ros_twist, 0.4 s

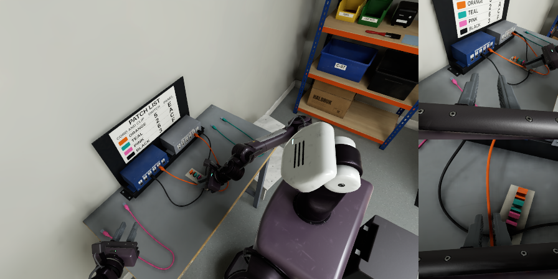R 469 -59 46, 63 30 -71, 43 -90 0, 16. L 479 267 232, 53 -75 -39, -82 -57 0, 30. Base. Camera 80 298 965, 43 -49 -76, -79 -60 -6

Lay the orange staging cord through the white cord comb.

right_twist: {linear: {x: 0.006, y: 0.001, z: -0.027}, angular: {x: 0.00, y: -0.02, z: -0.01}}
right_gripper: {position: 0.000}
left_twist: {linear: {x: 0.000, y: 0.000, z: 0.000}, angular: {x: 0.00, y: 0.00, z: 0.00}}
left_gripper: {position: 0.030}
cmd_vel: {linear: {x: 0.000, y: 0.000}, angular: {z: 0.000}}
